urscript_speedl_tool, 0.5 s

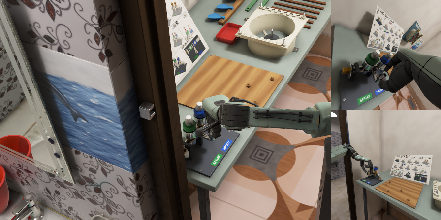R 18 1238 1220, -5 98 20, -23 -21 95, 21, tips 19 28 148, 20 84 150, 8 52 89, -13 48 80. Camera 1347, -7 68 73, 99 10 0

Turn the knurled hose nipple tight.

speedl(in_tool([-0.001, 0.028, -0.131, 0.00, 0.00, 0.00]), a=5)
rq_move(209)
set_thumb([0.000, 0.000, 0.000])
set_index([0.000, 0.000, 0.000])
set_middle([0.000, 0.000, 0.000])
set_ring([0.000, 0.000, 0.000])
